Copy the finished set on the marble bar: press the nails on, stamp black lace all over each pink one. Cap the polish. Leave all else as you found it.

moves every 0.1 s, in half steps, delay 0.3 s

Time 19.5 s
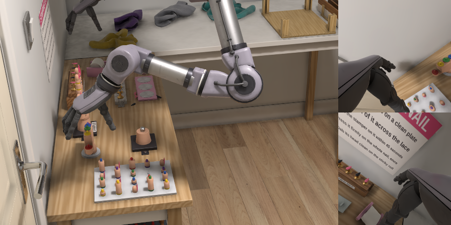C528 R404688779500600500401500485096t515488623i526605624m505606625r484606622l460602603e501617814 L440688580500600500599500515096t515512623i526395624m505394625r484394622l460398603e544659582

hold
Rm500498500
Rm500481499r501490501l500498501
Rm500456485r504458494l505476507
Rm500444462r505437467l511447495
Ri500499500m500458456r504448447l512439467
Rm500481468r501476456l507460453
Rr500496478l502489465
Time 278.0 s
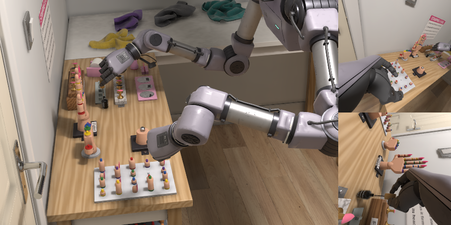C528 R430710703426566514470486406003t516532625i521557625m505545563r488543556l472541550e548701722 L494691564518569570598484490023t515480625i523427625m505457574r489460566l473462559e592665528

R500508500
R500510500
R500512500
R500512500
R500512500
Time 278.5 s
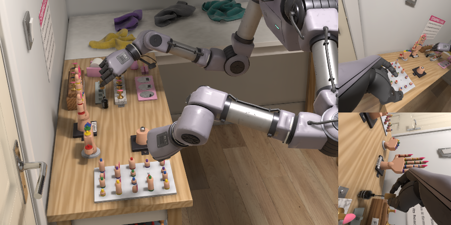C528 R430711703426566514470486406003t516533625i521557625m505545563r488543556l472541550e549702722 L494691564518569570598484490023t515480625i523427625m505457574r489460566l473462559e592665528

R500512500
R500512500
R500510500
R500508500
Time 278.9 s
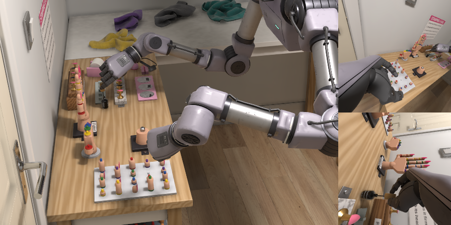C528 R430713703426566514470485406003t516533625i521557625m505545563r488543556l472541550e549702721 L494691564518569570598484490023t515480625i523427625m505457574r489460566l473462559e592665528

hold
R500502500
Rt502514496i499488496
hold
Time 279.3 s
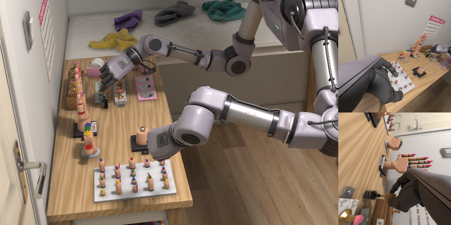C528 R430715703426566514470486406003t516533625i521557625m505545563r488543556l472541550e550702721 L494691564518569570598484490023t515480625i523427625m505457574r489460566l473462559e592665528

hold
R500506500
R500512500
R500516500
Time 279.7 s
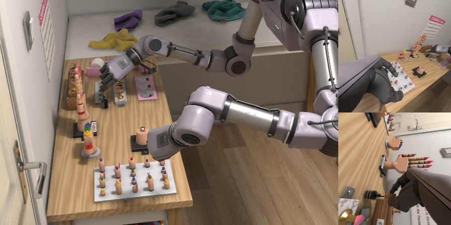C528 R430715703426566514470486406003t515533624i521557626m505545563r488543556l472541550e550702721 L494691564518569570598484490023t515480625i523427625m505457574r489460566l473462559e592665528

R500516500
R500516500
R500514500
R500508500
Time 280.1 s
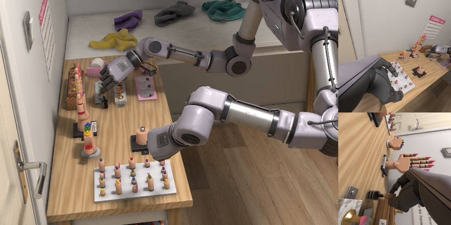C528 R430718703426566514470486406003t515533624i521557626m505545563r488543556l472541550e550702721 L494691564518569570598484490023t515480625i523427625m505457574r489460566l473462559e592665528

Rt503511497i499489496
Rt501504499i500496499
Rt500499500i500501500
hold
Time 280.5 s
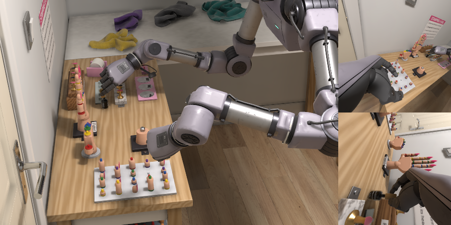C528 R430719703426565514470485406003t515533624i521557626m505545563r488543556l472541550e550702721 L494691564518569570598485490023t515480625i523427625m505457574r489460566l473462559e592664528

Rt501499500i500501500
Rt500496500i500505500m500499504r500499504l500498503
Rt501493500i501508500m500498507r500499505l500499504
R500500500t500491500i501510500m500499508r500499505l501497506
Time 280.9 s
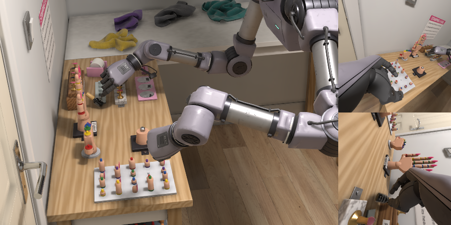C528 R430720703426566514470486406004t515533624i521558626m505545563r488543556l472541550e551702721 L494691564518569570598484490023t515480625i523427625m505457574r489460566l473462559e592665528

Rt500493500i501509500m500500507r500499505l501498506
Rm500500505r500499505
Ri500502500r500499504l500500503
hold
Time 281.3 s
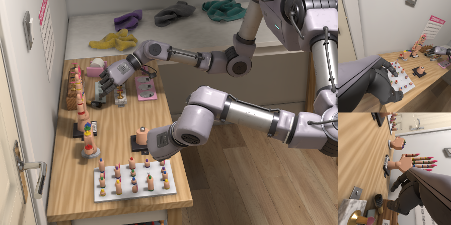C528 R430720703426566514470486406015t515525624i522567626m505543570r488542561l473538555e550702721 L494691564518569570598484490023t515480625i523427625m505457574r489460566l473462559e592665528

hold
hold
R512488497
R527476494
R535466493
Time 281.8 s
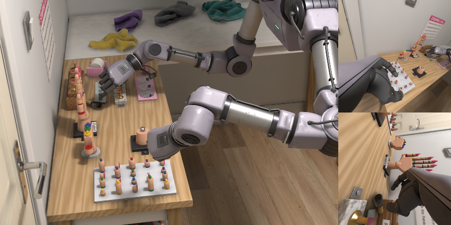C528 R430720703426566514470486406019t515522624i523570626m505543574r489540565l473538559e550702721 L494691564518569570598484490023t515480625i523427625m505457574r489460566l473462559e592665528

R535458493
R527436494
R516420496
R506424499
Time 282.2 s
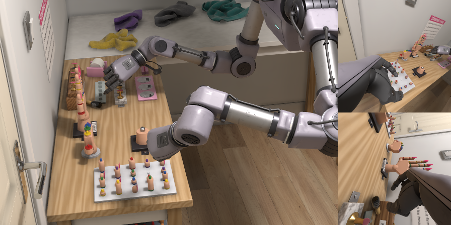C528 R436715702426566514470485406019t515522624i523570626m505543574r489540566l473538559e554703721 L494691564518569570598484490023t515480625i523427625m505457574r489460566l473462559e592665528

R504442500
R504468500
hold
hold
